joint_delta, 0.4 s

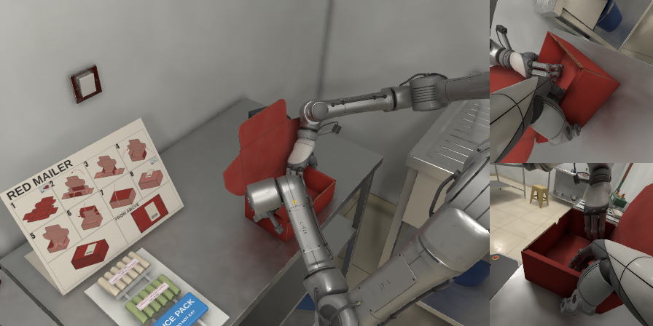R joints 44 33 -55 81 92 -69 -43, 567 -101 24, -30 -1 -95, 4 100 -2, 55, tips 13 15 134, 25 86 135, 6 87 135, -11 88 131. L joints 16 17 -26 103 40 -71 -68, 598 107 33, 46 6 -89, 5 99 9, 22, tips 16 -36 132, 24 -75 135, 6 -73 134, -11 -70 132. Torso joints 901. Base. Camera 67 854 1001, 48 -60 -64, -78 -62 1

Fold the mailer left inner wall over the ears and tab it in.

R501496494493496497503501t500500500i500500500m500500500r499501501 L500503501499500498499482t500481493i499516496m500507498r500500500 B500500500
